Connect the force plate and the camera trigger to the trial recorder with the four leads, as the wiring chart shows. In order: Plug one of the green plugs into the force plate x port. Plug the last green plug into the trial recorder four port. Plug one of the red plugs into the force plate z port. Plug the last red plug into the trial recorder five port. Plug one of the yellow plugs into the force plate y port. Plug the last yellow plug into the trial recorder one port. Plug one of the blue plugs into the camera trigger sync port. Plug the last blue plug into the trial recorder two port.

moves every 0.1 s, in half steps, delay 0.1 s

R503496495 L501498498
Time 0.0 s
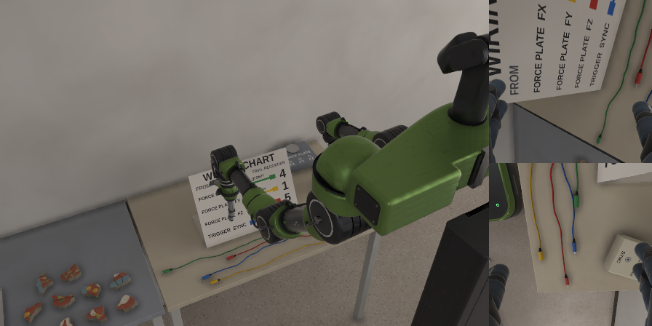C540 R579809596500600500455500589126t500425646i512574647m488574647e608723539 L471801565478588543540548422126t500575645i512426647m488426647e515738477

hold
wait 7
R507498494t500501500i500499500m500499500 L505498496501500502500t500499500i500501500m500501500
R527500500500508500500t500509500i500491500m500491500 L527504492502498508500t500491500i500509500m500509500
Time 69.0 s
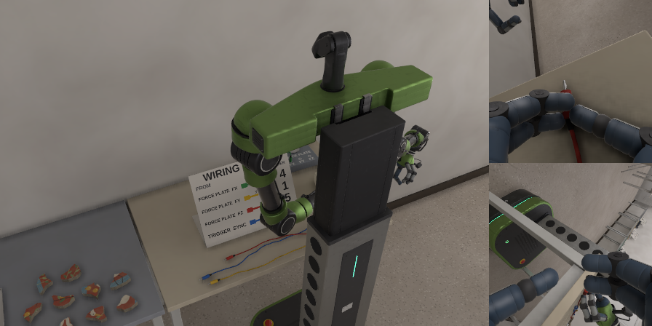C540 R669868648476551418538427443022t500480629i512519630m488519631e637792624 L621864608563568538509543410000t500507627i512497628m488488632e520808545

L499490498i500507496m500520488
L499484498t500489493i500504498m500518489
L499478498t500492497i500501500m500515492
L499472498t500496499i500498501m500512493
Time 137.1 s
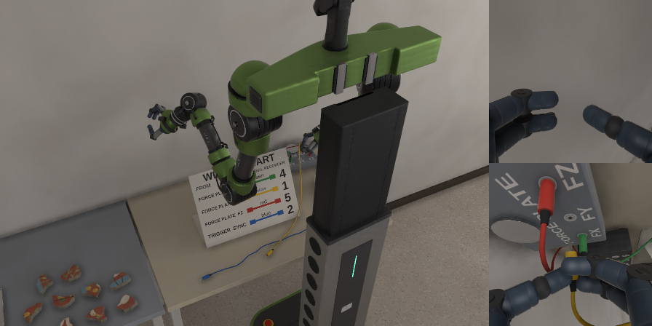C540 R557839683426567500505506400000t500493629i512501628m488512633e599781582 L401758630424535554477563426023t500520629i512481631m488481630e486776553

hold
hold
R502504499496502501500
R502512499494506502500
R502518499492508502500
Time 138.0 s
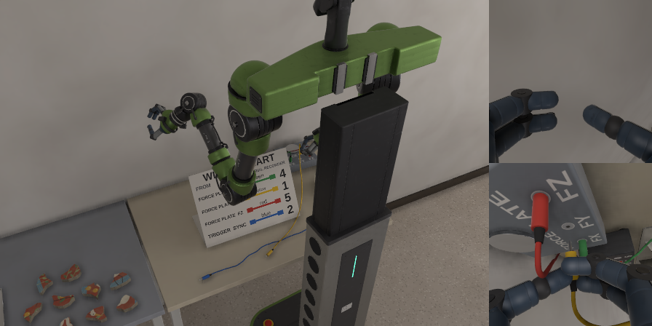C540 R557843683425566500500500400000t500493629i512501628m488512633e599780583 L401758630424535554477563426023t500520629i512481631m488481630e486776553

R502510499
hold
hold
hold
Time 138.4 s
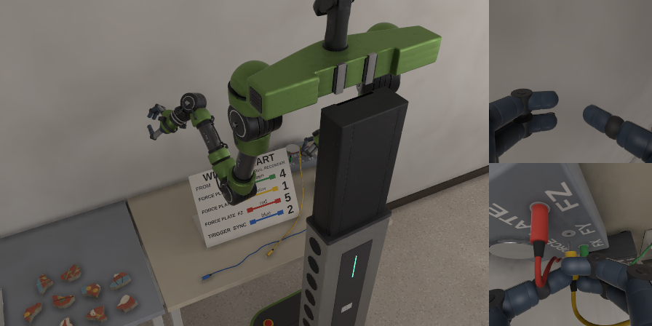C540 R557845683425566500499499400000t500493629i512501628m488512633e599780583 L401758630424535554477563426023t500520629i512481631m488481630e486776553

hold
hold
R499502498
R499504498
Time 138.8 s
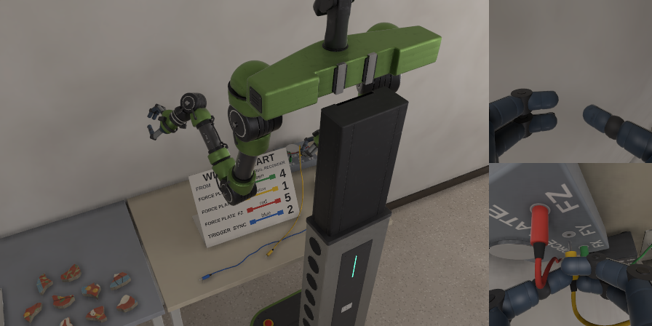C540 R557845683425566500499499400000t500493629i512501628m488512633e599780583 L401758630424535554477563426023t500520629i512481631m488481630e486776553

R499506498
R499508498
R499510498
R499510498
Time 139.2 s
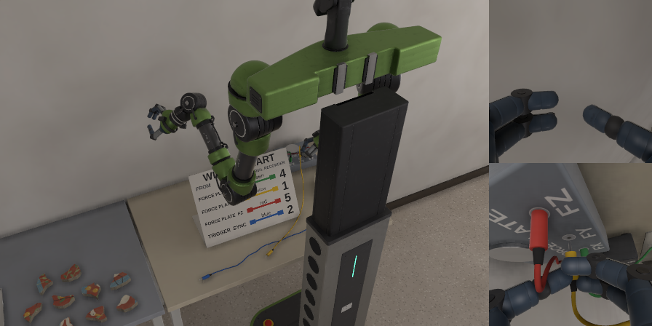C540 R557846683425566500499499400000t500493629i512501628m488512633e599780584 L401758630424535554477563426023t500520629i512481631m488481630e486776553

R499510498
R501508498
R501506498
Rm500487493
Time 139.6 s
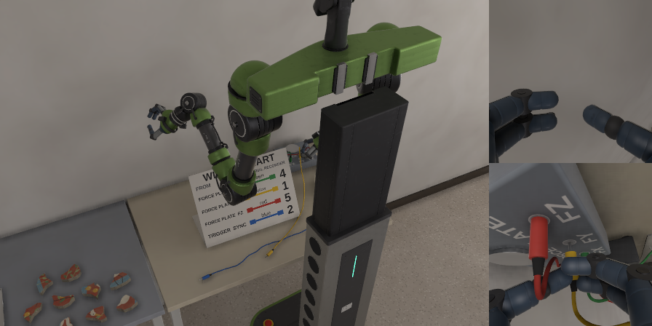C540 R557847683425566500499499400000t500493629i512501628m488512633e599780584 L401758630424535554477563426023t500520629i512481631m488481630e486776553

Rt500512492i500496498m500485492
Rt500513490i500495497m500484491
R499502498498500501500t500515488i500493495m500482489
Rt500517487i500492495m500480488
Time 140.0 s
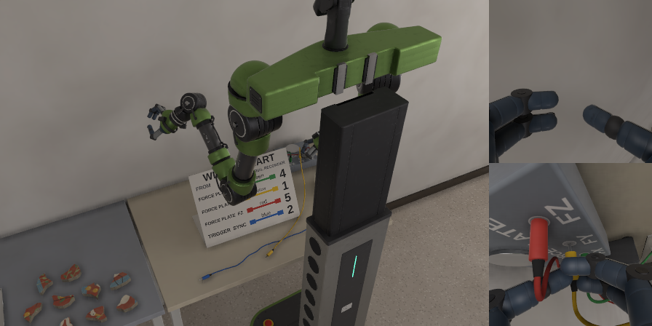C540 R557848683425566500499499400000t500493629i512500628m488512633e599780584 L401758630424535554477563426023t500520629i512481631m488481630e486776553

Rt500518485i500491494m500479487
Ri500492494
hold
R502504499
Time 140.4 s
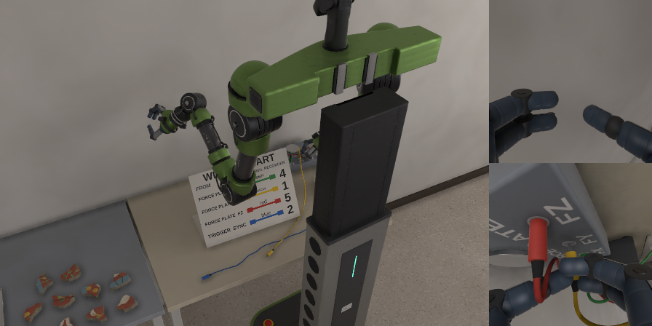C540 R556848683425566500499499400000t500494628i512499627m488513633e599780585 L401758630424535554477563426023t500520629i512481631m488481630e486776553

R502506499
hold
R502508499
hold
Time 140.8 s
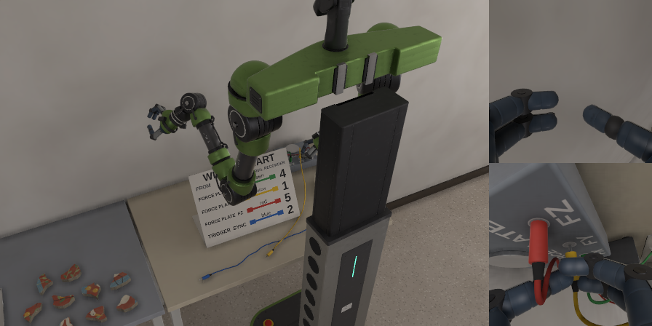C540 R557848683425566500499499400000t500494628i512499627m488513633e599780585 L401758630424535554477563426023t500520629i512481631m488481630e486776553

R501508498
R500506500
hold
R501508498
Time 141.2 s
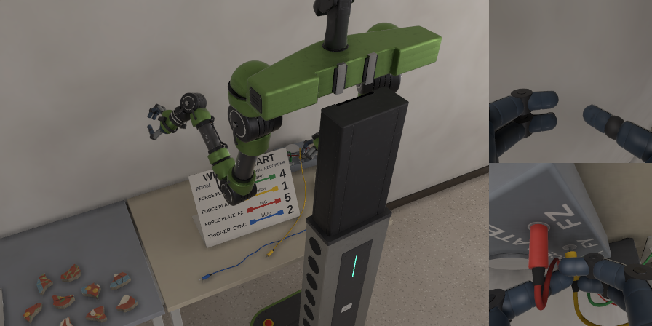C540 R556849683425566500499499400000t500494628i512499627m488513633e599780585 L401758630424535554477563426023t500520629i512481631m488481630e486776553

R501510498
R501512498
R501514498
R501516498
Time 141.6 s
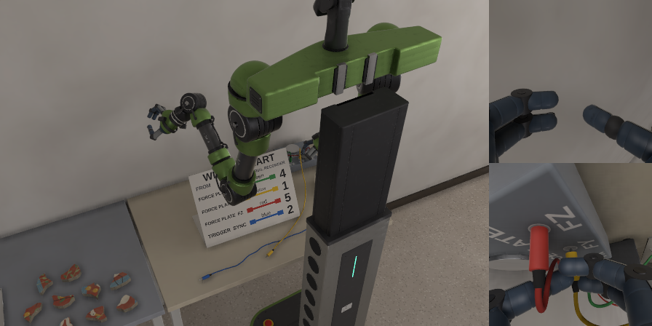C540 R556849684425566500499499400000t500494628i512499627m488513633e599780586 L401758630424535554477563426023t500520629i512481631m488481630e486776553

R501516498
R501516498
R501514498
hold
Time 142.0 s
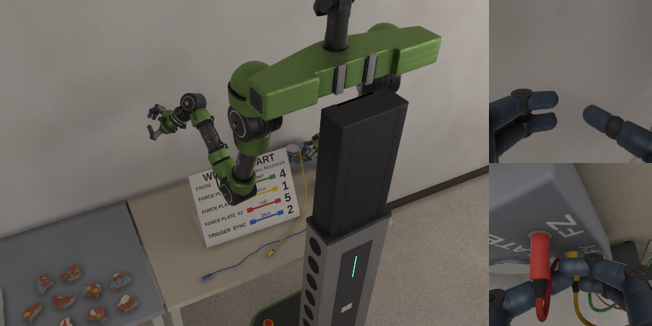C540 R556850684425566500499499400000t500494627i512498627m488513633e599780586 L401758630424535554477563426023t500520629i512481631m488481630e486776553

hold
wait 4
R501506496t500514489i500495496m500480488
R501502496t500504495i500505500m500490493
R501498496t500491501i500514503m500502497
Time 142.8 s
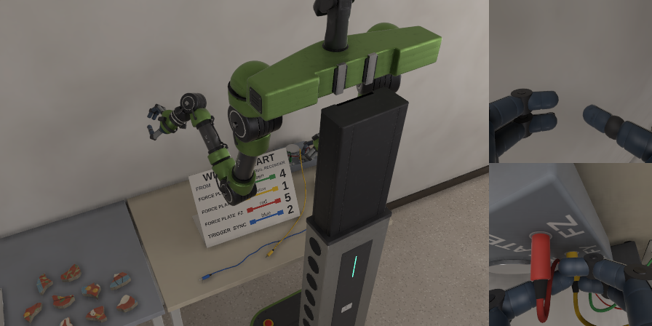C540 R557850684425566500499499400000t500494627i512498627m488513633e599780587 L401758630424535554477563426023t500520629i512481631m488481630e486776553

R501494498t500486502i500519504m500506498
R502490499t500485503i500516504m500508500
R502486499t500488502
R508486498m500502500
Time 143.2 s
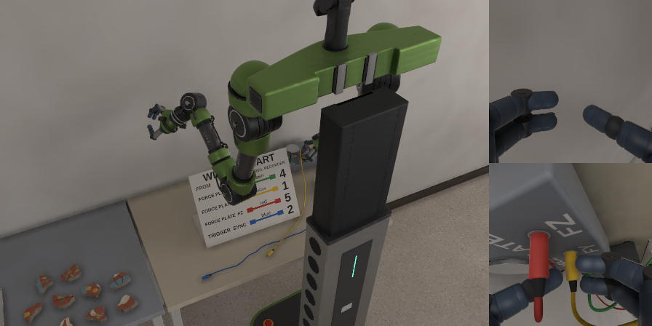C540 R557850684425566500499498400017t500482629i512515630m488517630e599780586 L401758630424535554477563426023t500520629i512481631m488481630e486776553

R512482499t500496501
R522472498
R530460497t500501500
R543446498
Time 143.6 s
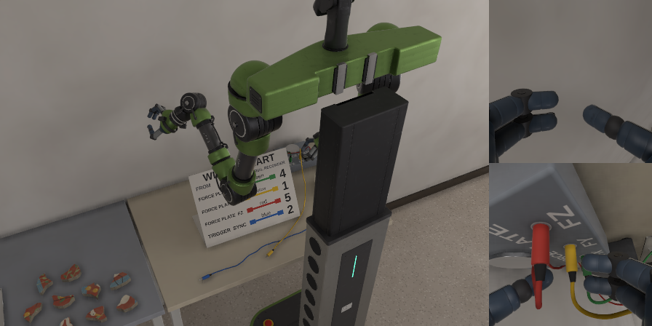C540 R559847683425566500499499400027t500475630i512519631m488519631e599780584 L401758630424535554477563426023t500520629i512481631m488481630e486776553

R549438498502500499500t500503500
R541438498512502499500t500503499
R527444498524502497500t500504499
R506446500536504496500
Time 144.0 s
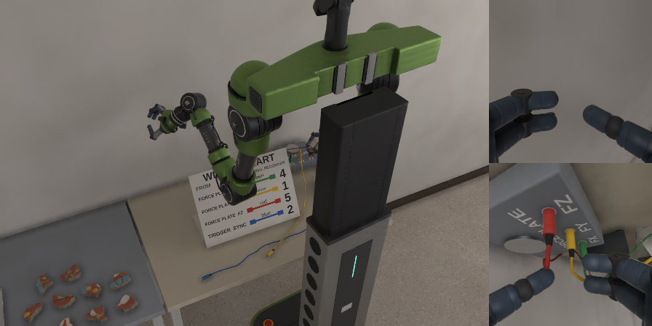C540 R565838684425566502498502400024t500478630i512519631m488519631e599781580 L401758630424535554477563426023t500520629i512481631m488481630e486776553

R493444506546504493500
R479438514552506491500
R467434522555510490500
R453428531559516487500
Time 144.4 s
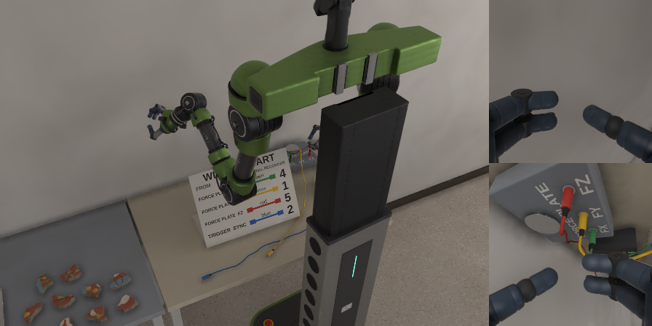C540 R565830685428567517497522403022t500480630i512519631m488519631e598780573 L401758630423535554477563426023t500520629i512481631m488481630e486776553

R446424535561524486500
R446426530552530487500
R454432520544534487500
R465444500530540489500
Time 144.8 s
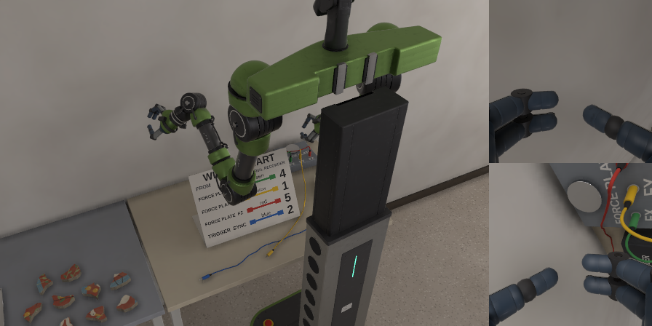C540 R557818691436562545490552415022t500480630i512519631m488519631e601779566 L401758630423535554477563426023t500520629i512481631m488481630e486776553

R473448479520546490500
R488454445508550493500
R504460413495552497500
R521472381482550503500
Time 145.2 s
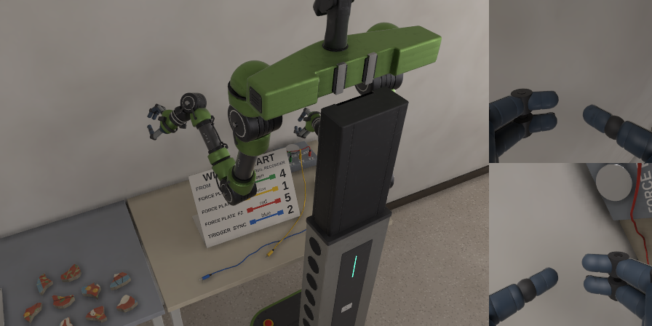C540 R552810690452557567475564428022t500480630i512519631m488519631e607778561 L401758630423535554477563426023t500520629i512481631m488481630e486776553

R535482358469548507500
R542492344460542512500
R540502338450534515500
R534514338444528516500
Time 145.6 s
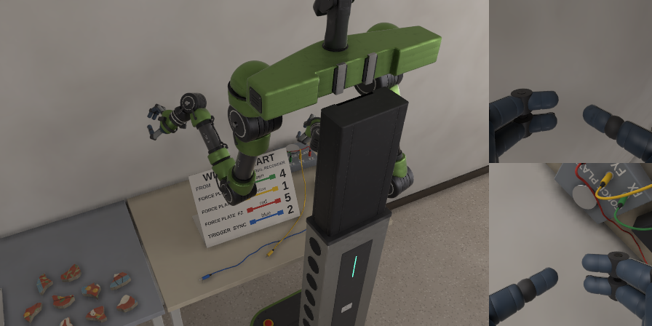C540 R557806667470567568452552429022t500480630i512519631m488519631e627772553 L401758630424535554477563426023t500520629i512481631m488481630e486776553

R524524339439522518500
R513532340435520519500
R501538341432518518500
R491544342430516518500
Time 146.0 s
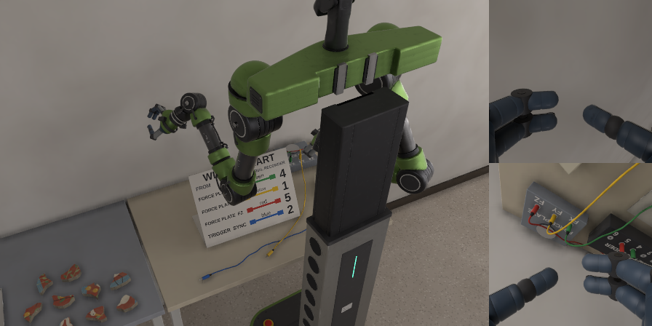C540 R561810644470581551441526424022t500480630i512519631m488519631e638768554 L401758630424535554477563426023t500520629i512481631m488481630e486776553

R482548345430514516500
R471552346430516516500
R462554351429516515500
R451558354429520515500
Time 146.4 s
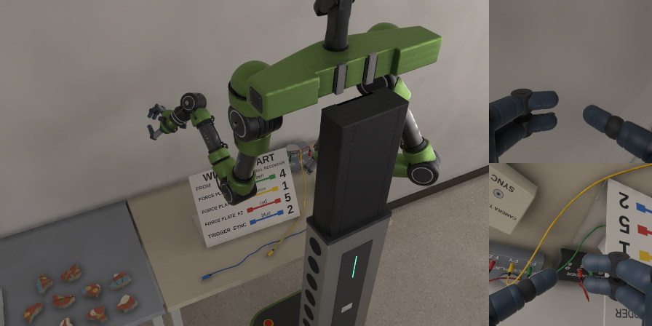C540 R559817619465591521433492426022t500480630i512519631m488519631e646766561 L401758630424535554477563426023t500520629i512481631m488481630e486776553

R442560359429522513500
R433564363428526511500
R424564368429530508500
R415568373431534506500
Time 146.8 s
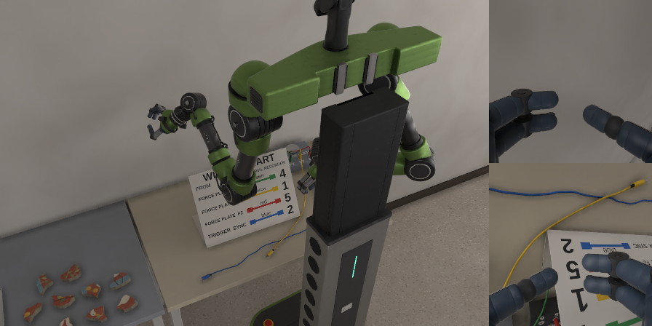C540 R549828593459590487427459446022t500480630i512519631m488519631e642770570 L401758630424535554477563426023t500520629i512481631m488481630e486776553

R408570379432536503500
R406572386433540499500
R406574394436542494500
R409572404439544491500
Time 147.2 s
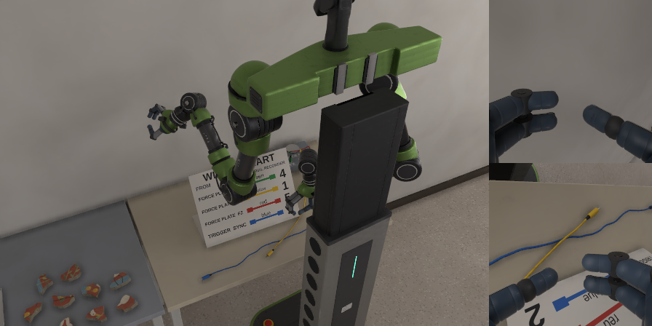C540 R538838575454582466421445474022t500480630i512519631m488519631e634774575 L401758630424535554477563426023t500520629i512481631m488481630e486776553

R417568416444544487500
R427560430452540487500
R439552441461536487500
R453544453469530486500
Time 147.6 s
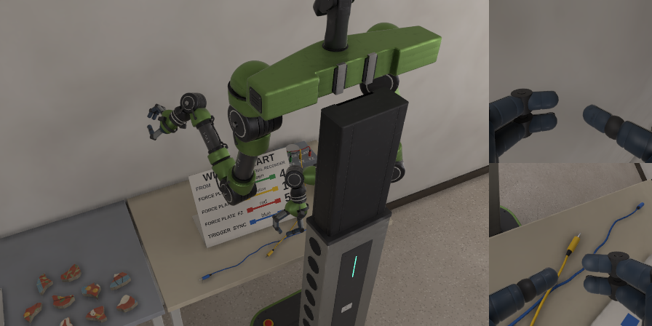C540 R525848560450572452415448509022t500480630i512519631m488519631e621778578 L401758630424535554477563426023t500520629i512481631m488481630e486776553

R463534467476524488500
R475524480483518492500
hold
R494506495
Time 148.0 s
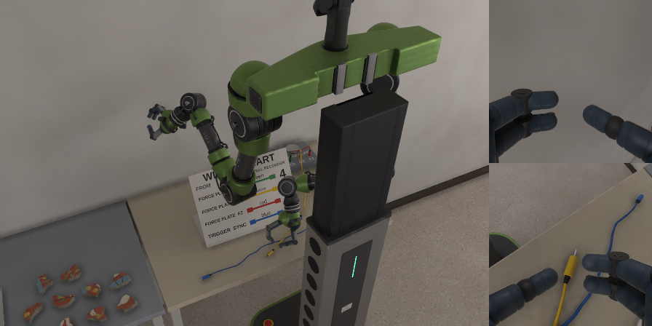C540 R518854553448568449415456528022t500480630i512519631m488519631e613779579 L401758630424535554477563426023t500520629i512481631m488481630e486776553

hold
hold
hold
R493512496502504499500t500504500i500496500m500496500
R484524496502508501500t500503499i500498499m500498499
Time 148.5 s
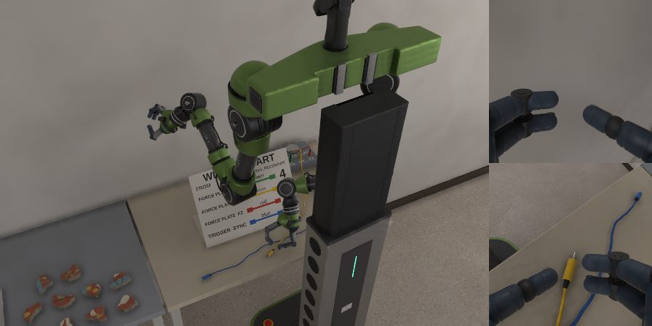C540 R517855552447568449415457531022t500480630i512519631m488519630e612780579 L401758630424535554477563426023t500520629i512481631m488481630e486776553

R482532495502508501500t500509495i500493497m500493497
R486532496t500502499i500498499m500499500
R493528498500504500500t500507496i500494497m500494498
R499524498t500498503i500501502m500500502
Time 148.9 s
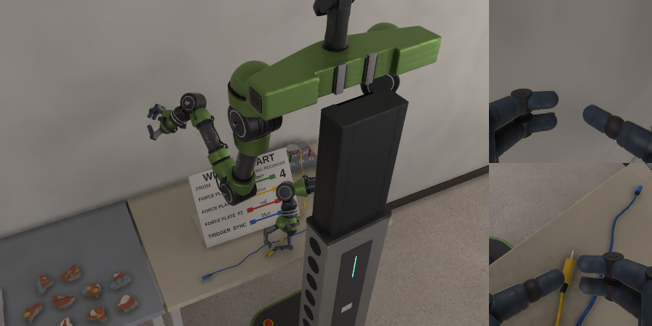C540 R514859552445568451417457534011t500486627i512514629m488514629e609780580 L401758630424535554477563426023t500520629i512481631m488481630e486776553

R500518500t500502500i500498500m500498500
R502516499t500496503i500502502m500502502
R500512500
R501510498
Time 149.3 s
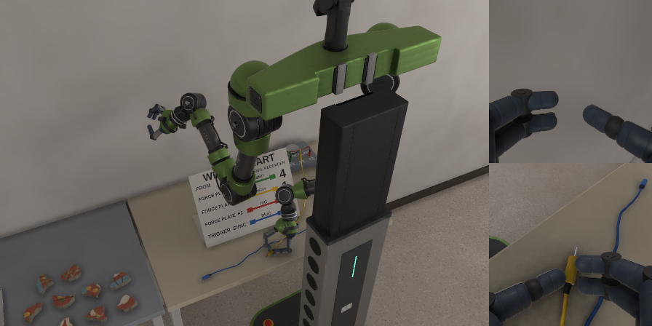C540 R514863552445568451417457535010t500486628i512513630m488513630e608780580 L401758630424535554477563426023t500520629i512481631m488481630e486776553

hold
R502506499
hold
Rt500498502
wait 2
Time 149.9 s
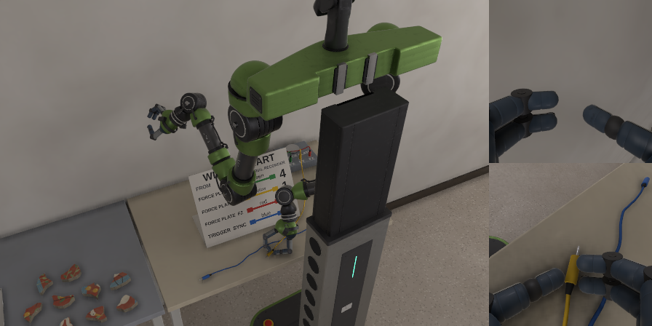C540 R514863552445568451417457535011t500486628i512514630m488514631e608780580 L401758630424535554477563426023t500520629i512481631m488481630e486776553

Rt500503502i500495500m500495500
hold
Rt500504501i500495500m500495500
R499502498t500499501i500495500m500499500
Ri500495500
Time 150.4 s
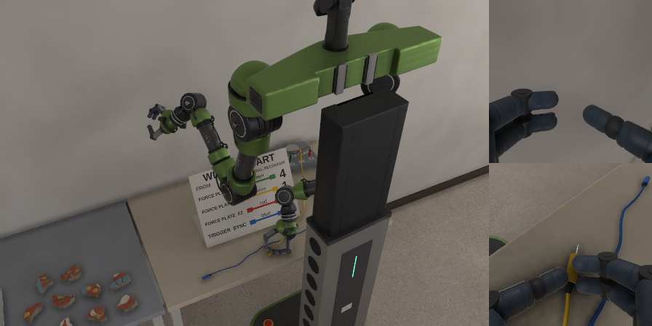C540 R514864552445568451417457535004t500490629i512510631m488512632e607780580 L401758630424535554477563426023t500520629i512481631m488481630e486776553

Rt500500501i500500499m500498499
Rt500507496i500496497m500492496
Rt500514490i500491493m500487492
Rt500515488i500490493m500485490
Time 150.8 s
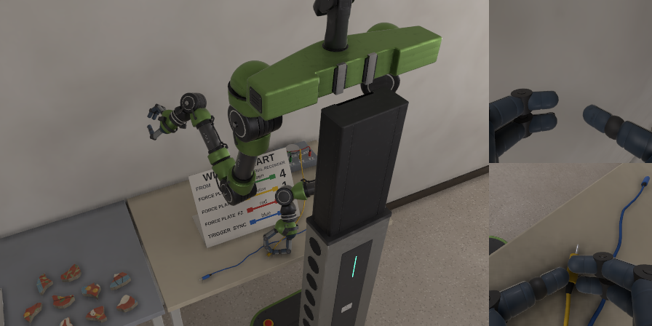C540 R514864552445568452417457535001t500491628i512506629m488512632e607780580 L401758630424535554477563426023t500520629i512481631m488481630e486776553

Rt500514489i500492494m500483489
Rt500510493i500497498m500485491
Rt500507497i500500501m500487493
Rt500504498i500502501m500489494
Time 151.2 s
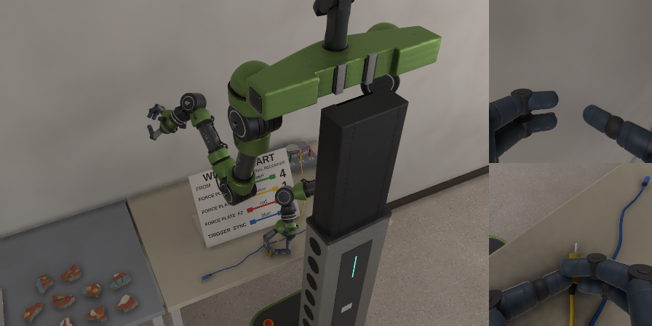C540 R514864552445568452417457535000t500493626i512501626m488512631e607780580 L401758630424535554477563426023t500520629i512481631m488481630e486776553

hold
hold
Rt500505498i500499500m500489494
Rt500507496i500497499m500487493
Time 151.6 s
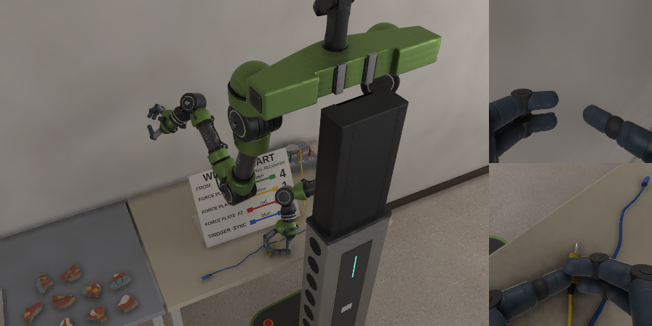C540 R514864552445568452417457535000t500493627i512503627m488512632e607780580 L401758630424535554477563426023t500520629i512481631m488481630e486776553

R502498499t500509495i500496498m500486492
R502494499t500511493i500495497m500484490
R502486499t500510494m500484491
R501480498t500506497i500499500m500487493
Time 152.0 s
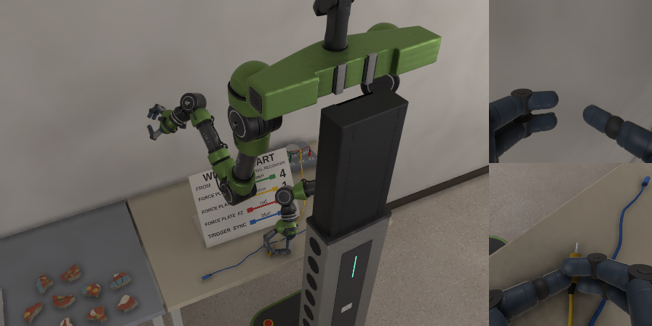C540 R514863552445568452417457535000t500493627i512501627m488512632e608780580 L401758630424535554477563426023t500520629i512481631m488481630e486776553

R501474498t500505498i500501500m500488493
R501470498
R499464498
R502464499
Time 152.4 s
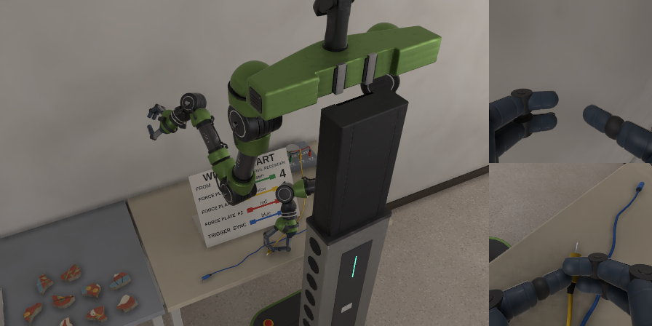C540 R514860552445568452417457535000t500493628i512502627m488512632e609780580 L401758630424535554477563426023t500520629i512481631m488481630e486776553

R502466499
R502474499
hold
hold
